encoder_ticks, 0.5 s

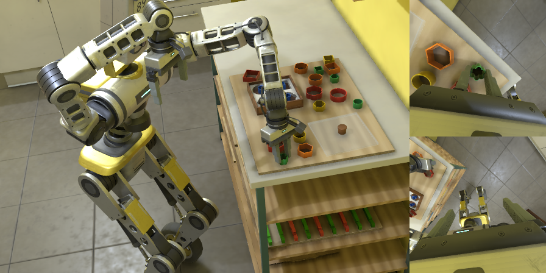R joints 160 28 -115 87 -31 107 -126, 315 -131 417, 0 0 -100, 0 -100 0, 110. L joints 104 31 -114 92 -83 67 35, 501 129 38, 11 -5 -99, -39 -92 0, 31. Torso joints 335. Base. Camera 1130 -1105 1247, -47 63 -62, 85 52 -11
3873,2363,737,3034,1698,3271,618,110,3227,2402,754,3094,1107,2815,2449,31,335,0,0,2048

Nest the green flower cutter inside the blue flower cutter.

3873,2363,737,3035,1698,3270,618,110,3283,2416,767,3105,1151,2860,2434,29,336,0,0,2048
